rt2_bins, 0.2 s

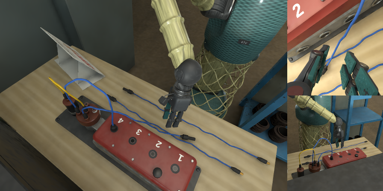R 802 -266 981, 28 -3 -96, -84 -49 -24, 35. Camera 1123 -274 1566, -55 -20 -81, -35 94 1

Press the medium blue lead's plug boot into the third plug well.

0 126 156 119 149 147 101 174
